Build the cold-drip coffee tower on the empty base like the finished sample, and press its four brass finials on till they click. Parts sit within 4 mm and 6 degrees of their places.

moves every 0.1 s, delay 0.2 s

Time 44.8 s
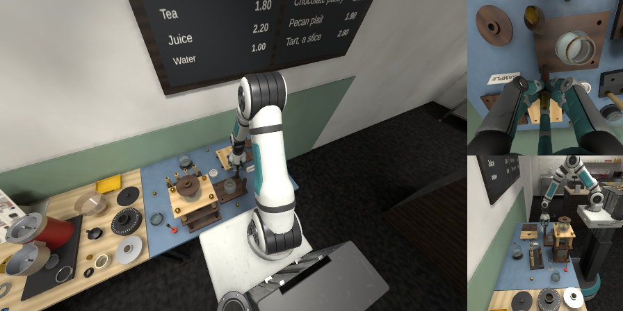C552 R508704387500600500419500558019t500483647i516495646m510514647r489515646l483494646e519553337 E475552

Rt500498499i502499499m501502499r499502499l498499499
Rt500493500i508497500m504506500r496506500l493498500
Rt500491500i510497500m505507500r494508500l491497500
Rt500493501i507498501m504506501r496506501l494498501
Rm502503501r498502501
Rr500500501l500500501
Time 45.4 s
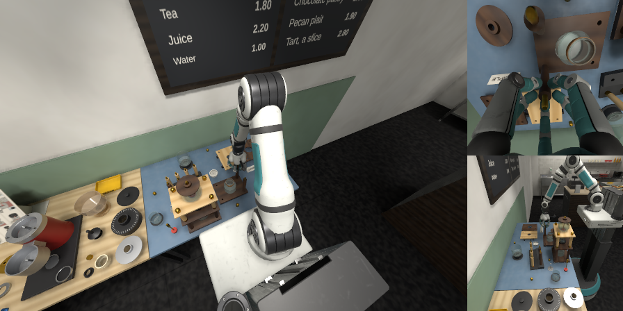C552 R508704387500600500419500558031t500477646i522493646m513518646r486519646l477492645e519553337 E475552

R501498500
R501493500
R501486499
R501477498
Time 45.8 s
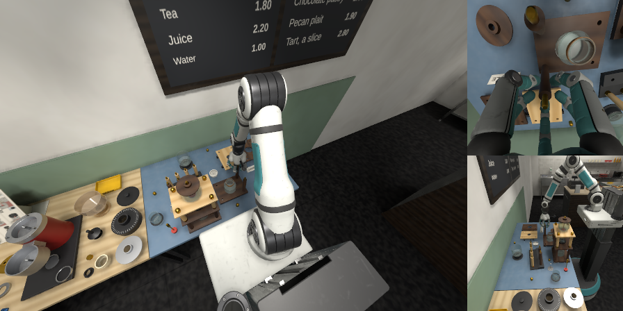C552 R508704387500600500419500558037t500473647i525492646m515521647r484522647l475492647e520553336 E475552

R500470499
R497473498500499500500
R491481497499497501500
R479486494499494502500
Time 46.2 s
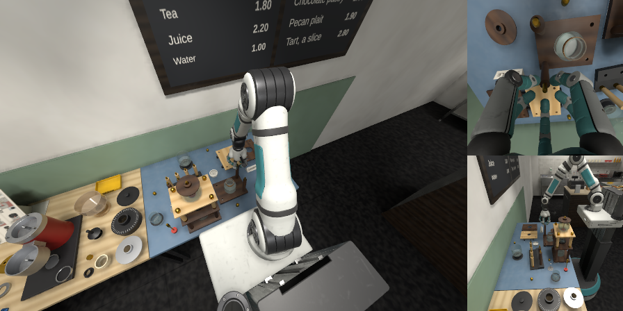C552 R508693387500600500418500558037t500473647i525492646m515521647r484522647l475492647e521548330 E475552

R468487491499490502500
R459489488499487502500
R454491487499485503500
R454494487499484504500
